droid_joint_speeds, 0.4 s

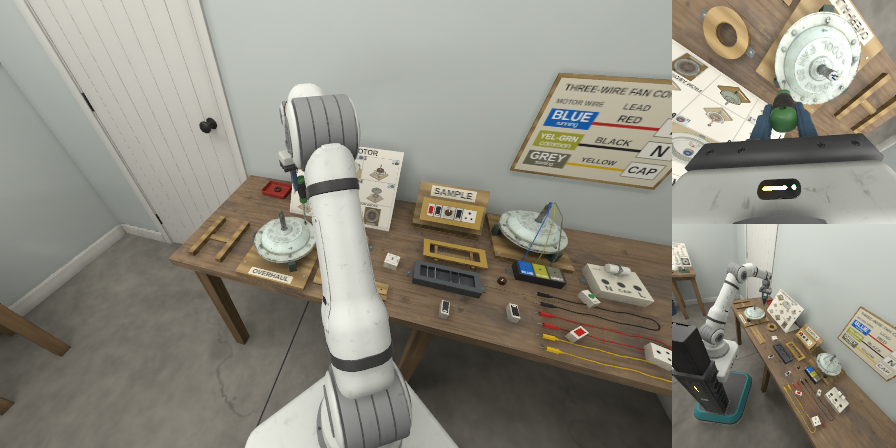R joints 20 35 77 0 68 167, 641 -214 221, 1 0 -100, 13 99 0, 31. Torso joints 466. Base. Head -35 43. Camera -9 103 706, 60 -42 -68, -57 -82 0

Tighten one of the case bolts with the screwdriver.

[0.00, -0.02, -0.04, 0.00, 0.05, -0.81, 0.80, 0.000, 0.000, 0.000, 0.000, 0.00, 0.00]
